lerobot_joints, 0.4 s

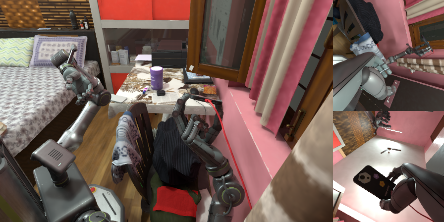R joints 70 84 84 24 35 1, 427 -484 1148, 41 17 89, -66 73 16, 72, tips 19 19 148, 28 108 149, 7 108 149, -12 51 67, -26 50 61. L joints 124 32 90 110 -94 163, 226 -31 1075, -51 -86 3, -60 38 71, 38, tips 18 -28 148, 25 -84 149, 4 -83 149, -15 -84 145, -33 -86 130. Torso joints 29. Camera 72 -736 1400, 55 63 -55, 75 -66 0
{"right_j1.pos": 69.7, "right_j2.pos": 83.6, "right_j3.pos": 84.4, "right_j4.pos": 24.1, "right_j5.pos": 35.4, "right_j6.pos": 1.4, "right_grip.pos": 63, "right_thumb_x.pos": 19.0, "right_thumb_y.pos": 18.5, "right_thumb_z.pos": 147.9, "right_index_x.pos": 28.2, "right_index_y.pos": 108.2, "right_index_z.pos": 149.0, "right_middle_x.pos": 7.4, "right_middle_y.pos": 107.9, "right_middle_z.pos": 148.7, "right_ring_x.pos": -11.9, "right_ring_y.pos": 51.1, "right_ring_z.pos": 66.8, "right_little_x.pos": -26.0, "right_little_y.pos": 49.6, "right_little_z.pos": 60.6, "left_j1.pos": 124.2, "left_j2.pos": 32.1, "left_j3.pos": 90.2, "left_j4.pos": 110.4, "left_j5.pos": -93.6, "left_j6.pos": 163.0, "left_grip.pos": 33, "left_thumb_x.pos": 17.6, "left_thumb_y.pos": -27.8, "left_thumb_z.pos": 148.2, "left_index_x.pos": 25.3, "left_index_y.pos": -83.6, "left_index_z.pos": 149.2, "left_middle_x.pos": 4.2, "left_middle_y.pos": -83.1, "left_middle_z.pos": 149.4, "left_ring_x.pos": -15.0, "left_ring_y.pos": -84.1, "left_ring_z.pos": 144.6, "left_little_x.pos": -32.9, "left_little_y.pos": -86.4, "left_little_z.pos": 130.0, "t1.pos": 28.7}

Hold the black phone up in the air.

{"right_j1.pos": 71.7, "right_j2.pos": 82.6, "right_j3.pos": 87.2, "right_j4.pos": 28.7, "right_j5.pos": 51.7, "right_j6.pos": -7.7, "right_grip.pos": 50, "right_thumb_x.pos": 22.0, "right_thumb_y.pos": 56.4, "right_thumb_z.pos": 137.8, "right_index_x.pos": 26.4, "right_index_y.pos": 88.1, "right_index_z.pos": 148.2, "right_middle_x.pos": 7.0, "right_middle_y.pos": 90.9, "right_middle_z.pos": 146.7, "right_ring_x.pos": -12.0, "right_ring_y.pos": 51.4, "right_ring_z.pos": 66.6, "right_little_x.pos": -25.2, "right_little_y.pos": 48.8, "right_little_z.pos": 61.1, "left_j1.pos": 122.5, "left_j2.pos": 16.6, "left_j3.pos": 92.3, "left_j4.pos": 96.3, "left_j5.pos": -91.0, "left_j6.pos": 161.6, "left_grip.pos": 33, "left_thumb_x.pos": 17.6, "left_thumb_y.pos": -27.9, "left_thumb_z.pos": 148.2, "left_index_x.pos": 25.2, "left_index_y.pos": -83.0, "left_index_z.pos": 149.1, "left_middle_x.pos": 4.2, "left_middle_y.pos": -83.3, "left_middle_z.pos": 149.5, "left_ring_x.pos": -14.9, "left_ring_y.pos": -84.5, "left_ring_z.pos": 145.1, "left_little_x.pos": -32.8, "left_little_y.pos": -86.6, "left_little_z.pos": 130.0, "t1.pos": 28.7}
